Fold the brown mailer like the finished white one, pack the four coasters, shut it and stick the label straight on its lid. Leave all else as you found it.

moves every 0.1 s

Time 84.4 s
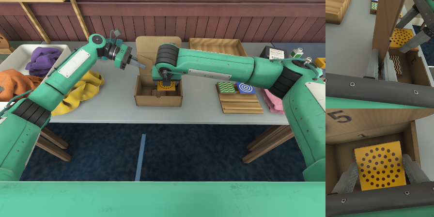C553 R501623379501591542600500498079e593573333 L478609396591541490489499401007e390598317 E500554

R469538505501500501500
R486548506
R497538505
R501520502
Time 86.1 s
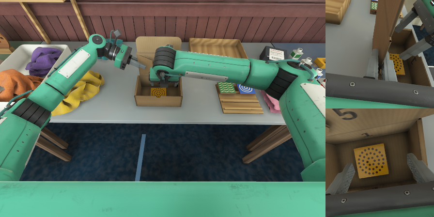C553 R504621378500590543600500499096e593573333 L478609396591541490489499401007e390598317 E500554

R556491499
R559498501
R559499503
R559499504
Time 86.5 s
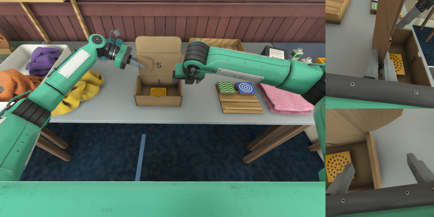C553 R529619379500590543600501499096e615570322 L478609396591541490489499401007e390598317 E500554

R558499505
R558501506
R557504506
R557508506
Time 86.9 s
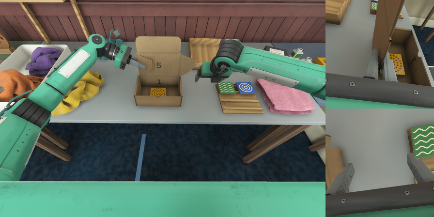C553 R555620381500591543600501499096e633568308 L478609396591540490489499401007e390598317 E500554

R557511506
R556513505
R552512505
R532507503
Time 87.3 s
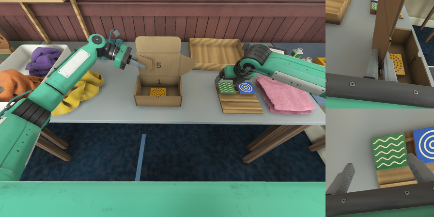C553 R580626384500591542600501499096e644568294 L478609396591540490489499401007e390598317 E500554

hold
hold
hold
R500517506
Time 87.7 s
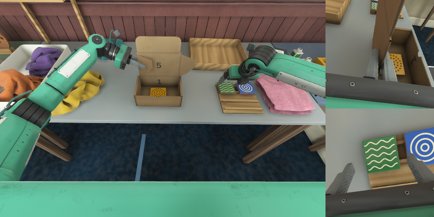C553 R583626384500591543600500499096e645568293 L478609396591540490489499401006e390598317 E500554

R500534512500499500500
R500533511
R500520507
R500510503
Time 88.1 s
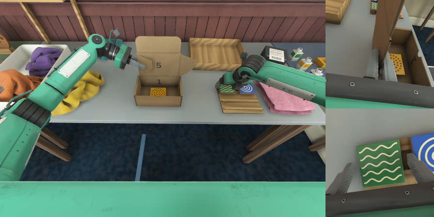C553 R583639389500591542600501499096e642573296 L478609396591540490489499401006e390598317 E500554

R500504501
R499501500
hold
hold
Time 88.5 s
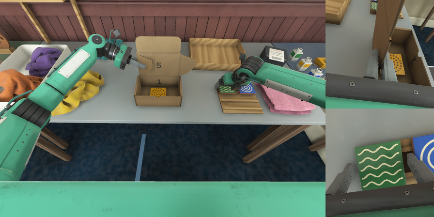C553 R583640390500591542600500499096e641574296 L478609396591541490489499401006e390598317 E500554

R500499499500500500476
hold
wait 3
R499498499500500500492
hold
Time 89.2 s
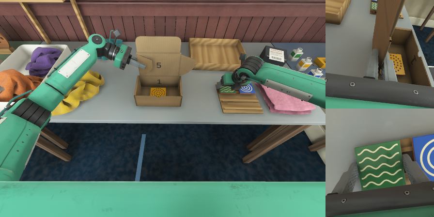C553 R583640389500591542600501499079e641574296 L478609396591541490489499401006e390598317 E500554

R500496499
R500490499
R500481499
R500481500
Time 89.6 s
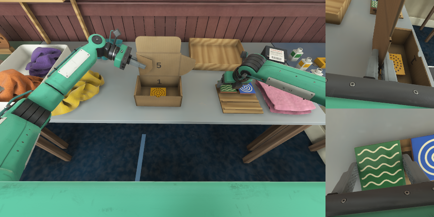C553 R583636389500591542600501500079e642572296 L478609396591541490489499401006e390598317 E500554

R500489500
hold
hold
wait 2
R482481495
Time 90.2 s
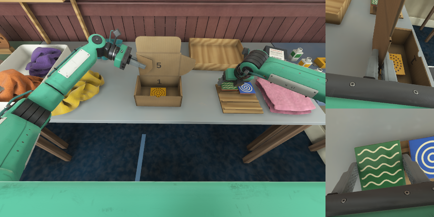C553 R583634390500591542600501499079e642571296 L478609396591541490489499401006e390598317 E500554

R464465491
R452467490500500499500
R446478489e477495529
R443485488
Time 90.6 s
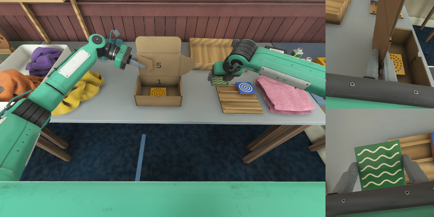C553 R564622386500591542600500499079e636569305 L478609396591541490489499401006e390598317 E500554

R442489488500501500500
R442494488
R442497488
R442498488
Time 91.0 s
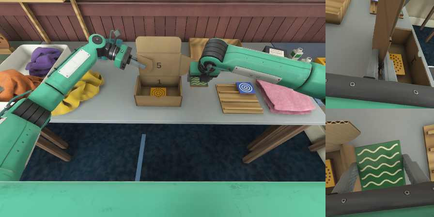C553 R538619381501591542600500498079e621570318 L478609396591541490489499401006e390598317 E500554

R442498490
R442499493
R441502496
R443508499
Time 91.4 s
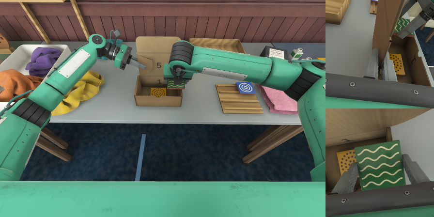C553 R511620378501591542600500498079e600572330 L478609396591541490489499401006e390598317 E500554

R449516501
R465533504
R481545507
R494537506
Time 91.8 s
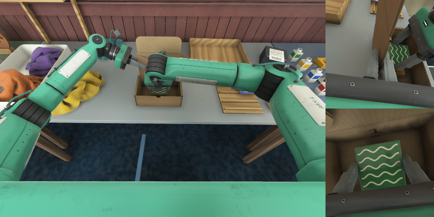C553 R495634381501591542600499498079e584578334 L478609396591541490489499401006e390598317 E500554

R500520502
R502507500
hold
hold
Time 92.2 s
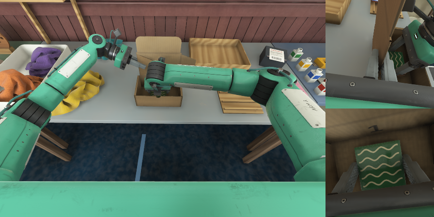C553 R495639381501591542600500498079e583581333 L478609396591541490489499401006e390598317 E500554

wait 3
R502499499
hold
hold
R501499499
hold
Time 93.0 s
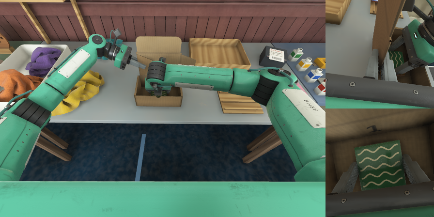C553 R495639381501591542600500498079e583581333 L478609396591541490489499401006e390598317 E500554

hold
R500499500500500500517
hold
hold
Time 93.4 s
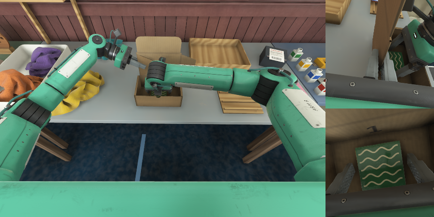C553 R495639381501591542600500498096e583581333 L478609396591541490489499401006e390598317 E500554

R501499499
R503485496
R507459492
R521449491e523479499
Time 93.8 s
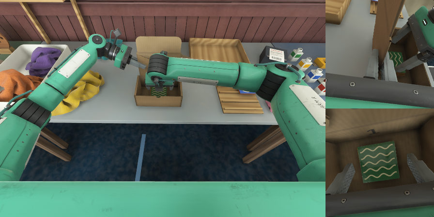C553 R497628379501591542600500499096e586577334 L478609396591541490489499401006e390598317 E500554

R540460493
R555477496
R562490499
R565497502
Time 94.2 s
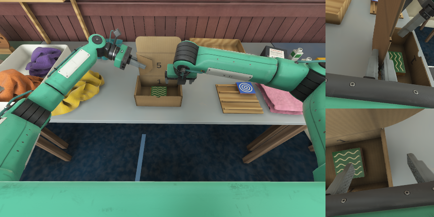C553 R522619378500591542600500498096e606571328 L478609396591541490489499401006e390598317 E500554

R565499504
R564499505
R564500506
R563502505
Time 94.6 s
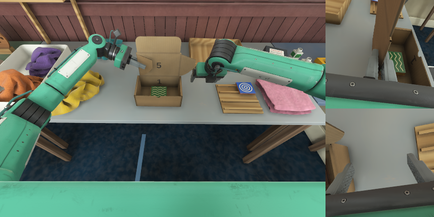C553 R550619381500591542600500498096e628568313 L478609396591540490489499401006e390598317 E500554

R563504504
R563505504
R563507503
R563507503
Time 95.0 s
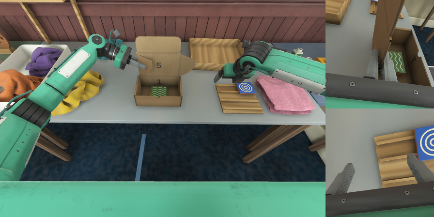C553 R579622383500591542600500498096e643567296 L478609396591540490489499401006e390598317 E500554

R563507503
R563507502
R563507502
R548505502
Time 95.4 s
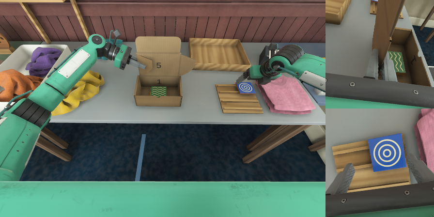C553 R607626384501591542600500498096e651565282 L478609396591540490489499401007e390598317 E500554

R521502501
hold
R498499499
hold
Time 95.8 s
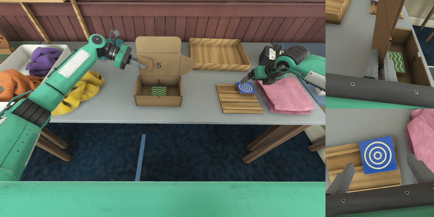C553 R609626384501591542600500498096e652565279 L478609396591540490489499401006e390598317 E500554

hold
hold
R498498499
hold
R498499500
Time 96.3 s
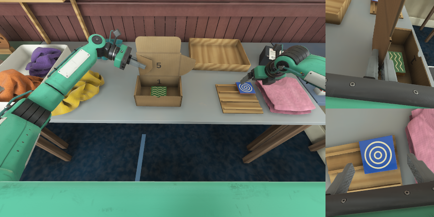C553 R609626384501591542600500498096e652565279 L478609396591540490489499401006e390598317 E500554

hold
hold
R498517505500499500500
R496534511
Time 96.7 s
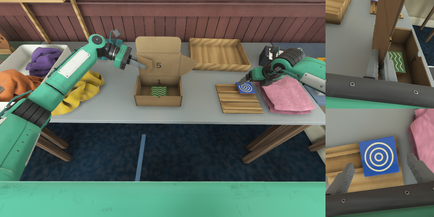C553 R608632386500591542600500499096e652566281 L478609396591541490489499401006e390598317 E500554

R497532511
R498520507
R499510503
R499504501
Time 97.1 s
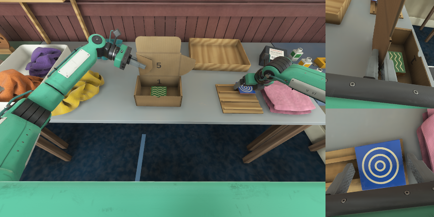C553 R608640389500591542600500499096e649570285 L478609396591541490489499401006e390598317 E500554

hold
hold
R500499499500500500476
hold
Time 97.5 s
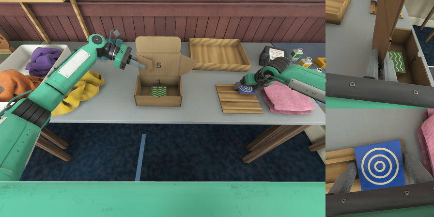C553 R608641389500591542600500499080e649571285 L478609396591541490489499401006e390598317 E500554

R500498499
hold
R499498499
R499498499501500500492
hold
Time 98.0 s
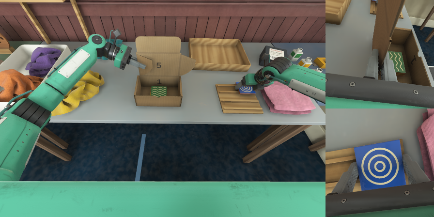C553 R608641389500590543600500499079e649571285 L478609396591541490489499401006e390598317 E500554

R500497499500500500500
R499494499
R499485499
R499479499e501491501
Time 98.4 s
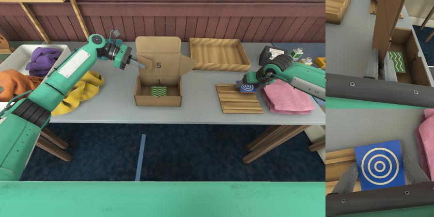C553 R608637389500591542600500499079e649570284 L478609396591541490489499401006e390598317 E500554

R499484499
hold
hold
R478483498
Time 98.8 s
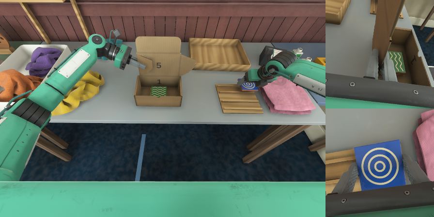C553 R607634389500591542600500499079e649568284 L478609396591541490489499401006e390598317 E500554

R455469495
R443471493
R439482493
R438488494
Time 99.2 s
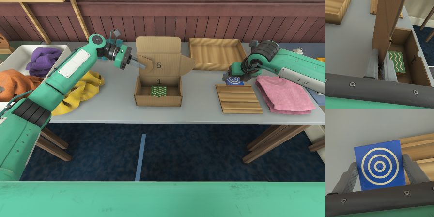C553 R581623386500591542600500499079e645567293 L478609396591541490489499401006e390598317 E500554

R438489493
R437490492500501500500e473500535
R437491492e469500536
R438493491
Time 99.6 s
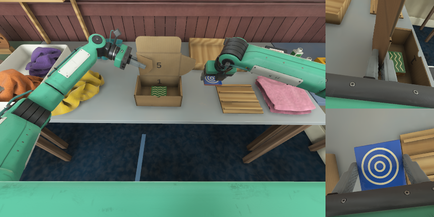C553 R554620384501591542600500498079e633568308 L478609396591541490489499401006e390598317 E500554

R438496489
R438498488
R437498488
R438499491
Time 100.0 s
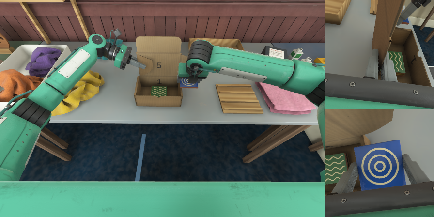C553 R526619379501591542600500498079e615570323 L478609396591541490489499401006e390598317 E500554

R438500494
R438504497
R441510500
R456528504
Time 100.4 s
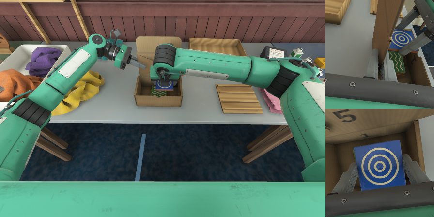C553 R499623379501591542600500498079e591572333 L478609396591541490489499401006e390598317 E500554

R473543507
R489536506
R499520503
R503508501
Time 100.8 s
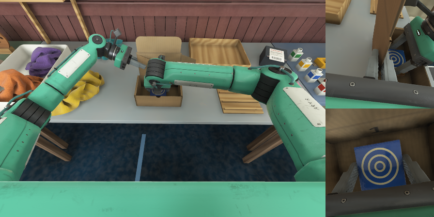C553 R495637381501591542600500498079e583579334 L478609396591541490489499401006e390598317 E500554

R502501500
hold
hold
R501499500500500501517
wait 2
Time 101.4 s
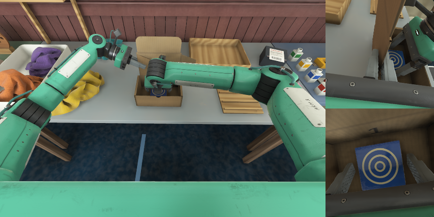C553 R495637381500591542600500498096e583580334 L478609396591541490489499401006e390598317 E500554

hold
R503485496
R509461492e511485501
R517454491497504504460
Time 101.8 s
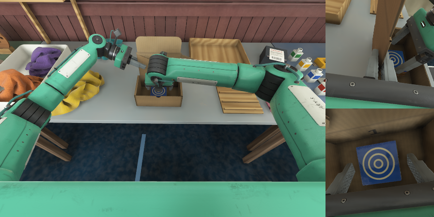C553 R497629380500591542600501498096e586576334 L478609395591541490489499401006e390598317 E500554

R526467491490511510460
R535482494484516516460
R540491496480518519460
R543494497479519520462
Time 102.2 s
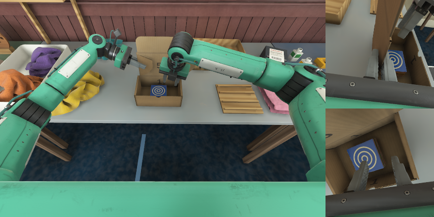C553 R511619377487596523595519474032e602576328 L478609396591541490489499401006e390598317 E500554

R543495498480520521500
R542495500480520521500
R542495503480519520500
R540496508480519520500
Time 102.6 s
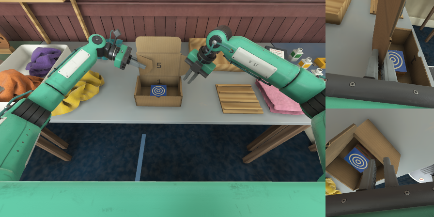C553 R529617378460592502573533440014e619582316 L478609396591541490489499401006e390598317 E500554

R537496511480519520500
R531496517480520520500
R524497525480520520500
R514497531480519521500
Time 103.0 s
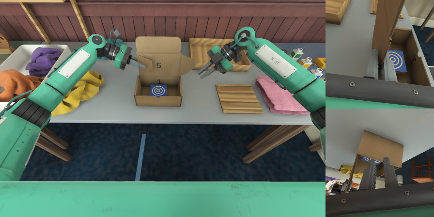C553 R544615386432573493539528412014e625587309 L478609396591541490489499401006e390598317 E500554

R505496534480519521500
R495490532480520520500
R486481528480520520500
R486480519485515515500
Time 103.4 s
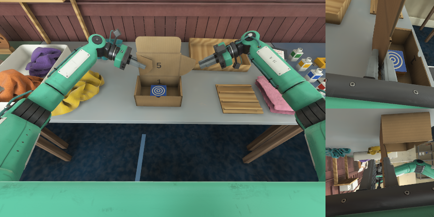C553 R543611400411546498505504400014e617593312 L478609396591541490489499401006e390598317 E500554

R493489507494507507500
hold
R500499499
hold
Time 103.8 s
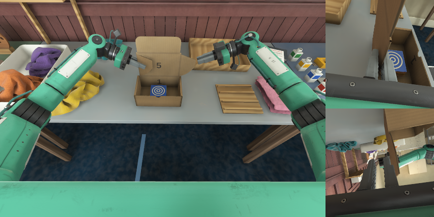C553 R541608403408540501498499400014e617594313 L478609396591541490489499401006e390598317 E500554

R491502497
R477506495
R474506491500500500520
R485502488
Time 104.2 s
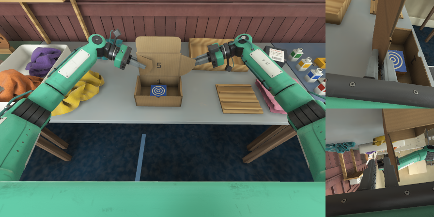C553 R534611401408540501498499400016e615596313 L478609396591541490489499401006e390598317 E500554

R493500487500500500540
R491499487500498500500
R485498488500497500513
R477497490
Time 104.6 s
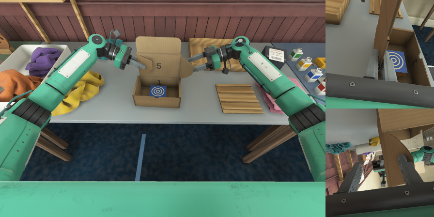C553 R529611396408540499500499400068e616597311 L478609395591540489489499401006e390598317 E500554

R473497492500498500500
R471497494500498500500
R471497498500498500490
R474497501501498500500
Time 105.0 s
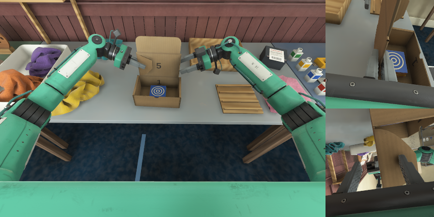C553 R518610394409540496504499400058e611598314 L478609396591541490489499401006e390598317 E500554

R478498503501498500474
R484499504500498500500
R490499502500498500477
R495499499500498500500
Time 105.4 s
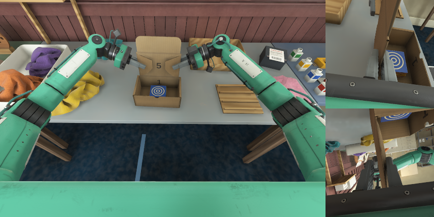C553 R511610395409540493508499400014e605598318 L478609396591541490490499401007e390598317 E500554

R498499498500499500485
R500499498
hold
hold
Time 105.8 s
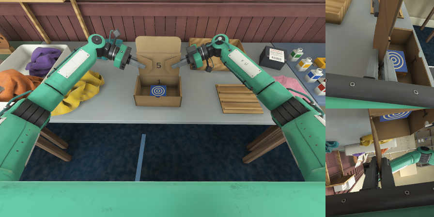C553 R510610395409541492508499400007e605598318 L478609396591541490490499401006e390598317 E500554

R500499498
hold
R500499495506499500500 L501500495506501500500
R500500489517499500500 L501501489516501500500
R500502484526499500500 L501503484525500500500
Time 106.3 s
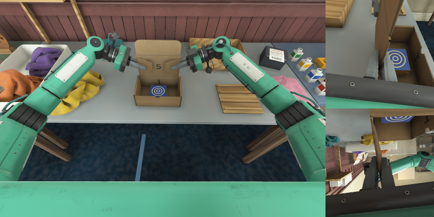C553 R510610392409542500508516402007e608599316 L478610393591541497489516402006e387600314 E500554

R500504481531499500500 L501505482531500499500
R500507482533499499500 L501508483533501499500
R500509483533499499500 L500510483533501499500e485519472
R500510485531499499500 L500512485531500499500
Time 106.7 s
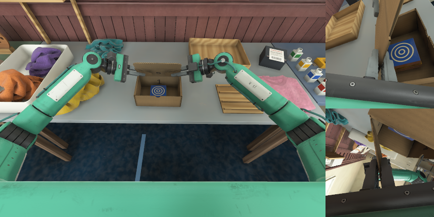C553 R510613385410538521509562422007e617606304 L478613386592536517490562422006e379608301 E500554

R500510487528499499500 L500512487528500500500
R500507491520499499500 L501508491520500500518
R500502495 L502502495509499499500
R500500498 L493493496502498497507
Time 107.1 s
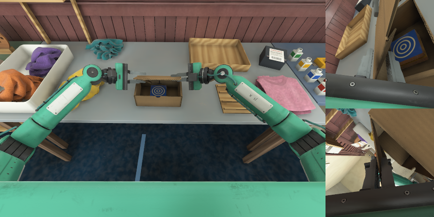C553 R510616382410533528509578438007e620611297 L478615383592529526493579439026e377615293 E500554

L474488491500497496500
R500499498501500500500 L463482486498496497500
L465475483495496501500
L476469482492496504474
